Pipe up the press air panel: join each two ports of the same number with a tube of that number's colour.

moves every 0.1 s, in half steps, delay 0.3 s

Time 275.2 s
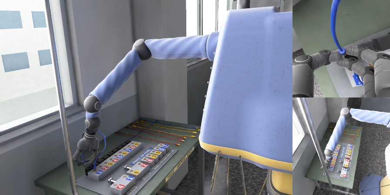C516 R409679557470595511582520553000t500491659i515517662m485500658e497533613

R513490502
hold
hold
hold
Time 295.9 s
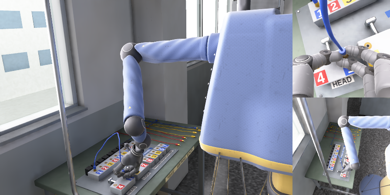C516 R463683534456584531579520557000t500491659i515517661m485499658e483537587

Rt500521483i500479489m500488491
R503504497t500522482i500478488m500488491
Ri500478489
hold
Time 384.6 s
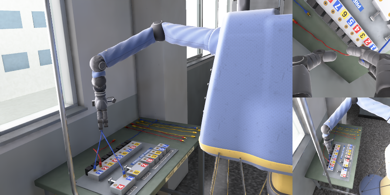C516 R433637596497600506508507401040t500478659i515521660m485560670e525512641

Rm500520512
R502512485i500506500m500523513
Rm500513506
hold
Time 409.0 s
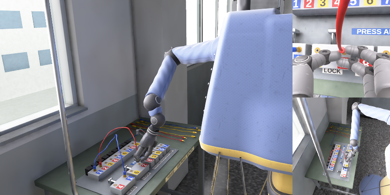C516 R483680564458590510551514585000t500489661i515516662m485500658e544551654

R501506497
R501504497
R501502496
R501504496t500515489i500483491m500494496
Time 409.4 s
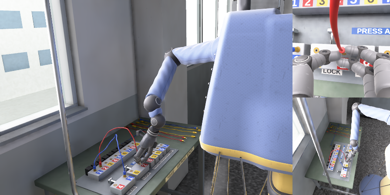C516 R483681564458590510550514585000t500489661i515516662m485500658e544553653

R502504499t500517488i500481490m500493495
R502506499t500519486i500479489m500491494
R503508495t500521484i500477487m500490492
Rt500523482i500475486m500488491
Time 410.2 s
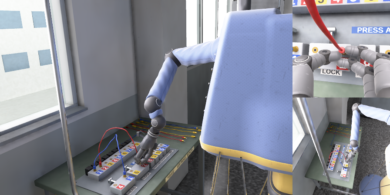C516 R484682564457590510551514585000t500489660i515516662m485499658e545554653

hold
hold
hold
hold
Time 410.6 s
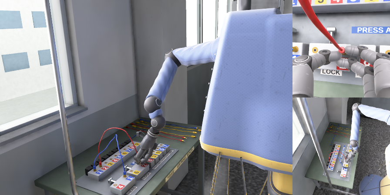C516 R483682564458590510551514585000t500489660i515516662m485499658e544554653

R501504497t500519487i500480490m500491493
R501500497t500507496i500493497m500497498
R501500497499500498500t500499500i500501500m500501500e501492502
R499498498500500494500t500498500i500502500m500502500e491488499
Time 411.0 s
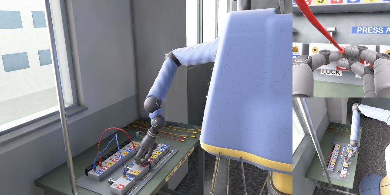C516 R483682564458590510551514585000t500489661i515516662m485499658e544554653

R499490498496500487500t500496500i500504500m500503500e491478497
R497482497493500479500t500495500i500505500m500504500e487468498
R495478497492502475500t500493499i500506499m500515501e485464498
R494476500492502473500i500501499m500514502e487464498
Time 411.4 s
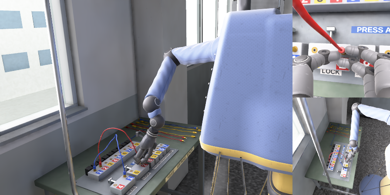C516 R484682564462592509551513585000t500487661i515518662m485501658e542551653

R496478499492500473500t500498498i500497499m500512502e489470497
R497480499493500477500i500495499e489472497
R499486498
R497494499499500496500
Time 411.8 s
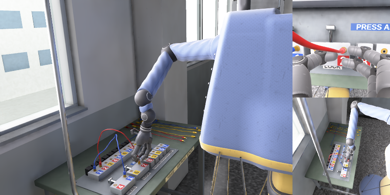C516 R483678565481598503554508584015t500480660i515521661m485515660e538543651

hold
hold
hold
hold
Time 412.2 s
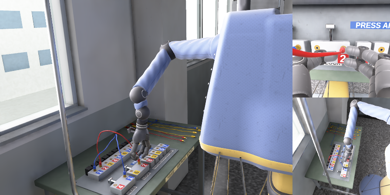C516 R483677565486599501554507584014t500481658i515518660m485517660e537541651

hold
hold
R501500497
hold
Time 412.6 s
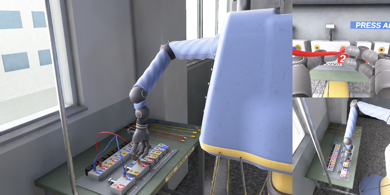C516 R483677565486599501554506584014t500481658i515518660m485517660e537541651

hold
hold
hold
hold
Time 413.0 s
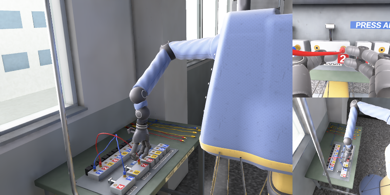C516 R483677565486599501554506584014t500481658i515518660m485517660e537541651

hold
R497496497t500505500i500495500m500495500
R493494498
R496496499t500505500i500495500m500495500
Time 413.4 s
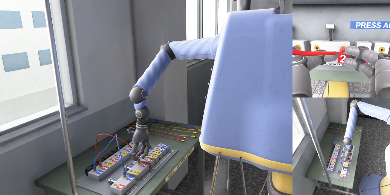C516 R483677565486599501554506584014t500481658i515518660m485517660e537541651

Rt500504500i500495500m500495500
Rt500503500i500495500m500495500
R501500497t500503500i500495500m500495500
R503504497t500504500i500495500m500495500
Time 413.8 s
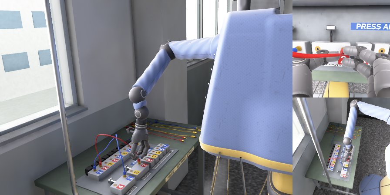C516 R482677565486599501554506584003t500487658i515512660m485511660e537541651

R505508496t500504500i500495500m500495500
R507512496t500499500i500495500m500496500
R507518496t500501499i500498499m500498499
R505520496t500505497i500496498m500496497
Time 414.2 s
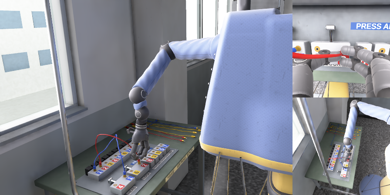C516 R482677565486599501554506584000t500490658i515507660m485505660e537542651

R501522497t500509497i500495498m500495496
R502522499t500509497m500495496
R502522499t500507498i500495499m500495497
hold
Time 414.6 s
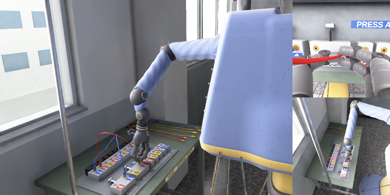C516 R483679564486599501554506584000t500491655i515504657m485503659e537543650

hold
hold
hold
R505502496
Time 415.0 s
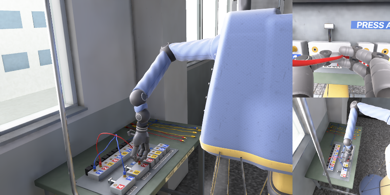C516 R483680565486599502554506584000t500493654i515504656m485503658e537544650

R505490496
R503486497
R501484496
Rt500505498m500495498
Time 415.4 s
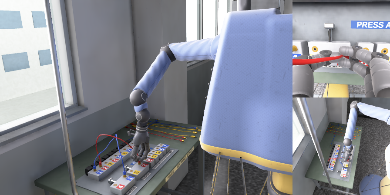C516 R483680565486599501554506584000t500492656i515504658m485503659e537544650

Rt500507497i500494497m500494497
R501490497t500507496i500493496
Rm500493496
Rt500507495i500492495
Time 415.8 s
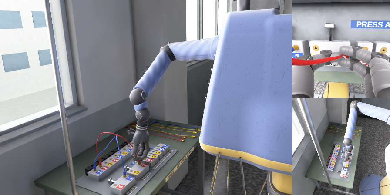C516 R483679565486599501554507584000t500493657i515505660m485503660e537543651

hold
hold
hold
hold
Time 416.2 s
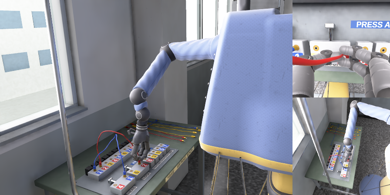C516 R483678565486599501554507584000t500493658i515505660m485503660e537543651

hold
hold
hold
Rt500505496i500495496m500496497
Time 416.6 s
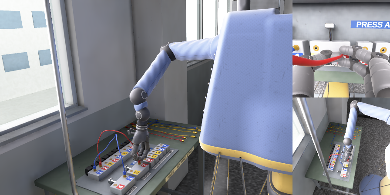C516 R483678565486599501554507584000t500493658i515505660m485503660e537543651

Rt500496499i500504498m500505499
Rt500488500i500513499m500515500
Rt500486501i500515499m500516500
Rt500488501i500514500
Rt500495501i500507501
Ri500502500
Ri500499500m500501500
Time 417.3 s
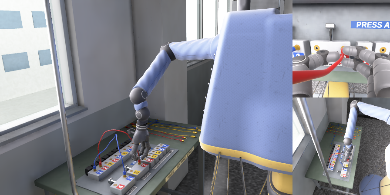C516 R483678565486599501554507584013t500481658i515517659m485517660e537542651

Ri500499500
hold
R510488497
R524474495
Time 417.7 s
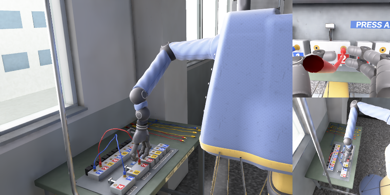C516 R483678565486599501554506584020t500478659i515521660m485520660e537542651

R539452492e519468513
R556430491e527452519
R566414496499502496500
R571406505499502490500
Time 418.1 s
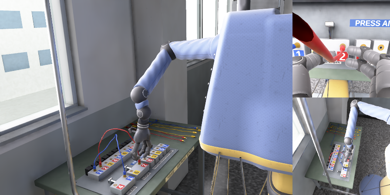C516 R486674564486599501554507584020t500478659i515521660m485520660e539539652

R573412526498502480500
R575424546497506471500e568430531
R575446567497508471500e587448536
R574470584497508476500e609476541
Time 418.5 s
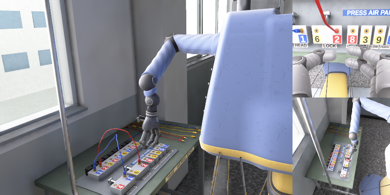C516 R501655566490600501555505583020t500478659i515521660m485520660e549525658

R576492596496510480500e624498541
R574504603498510486500e634506540
R572512603499510490500e633510532
R569512600499510490500e627510523
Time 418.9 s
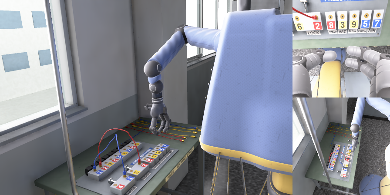C516 R518646583508600498560497580020t500478659i515521660m485520660e572518666

R568514598501510489500e619516518
R568518598501510489500e612518511
R566526599500508492500e604520503
R568530598500508492500e599520501
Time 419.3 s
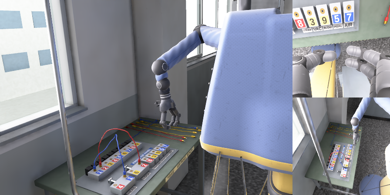C516 R535649606516599495566493575020t500478659i515521660m485520660e601520672

R567534594500506492500
R564540591500504492500
R564544591500506492500
R564546591501506491500e547516496
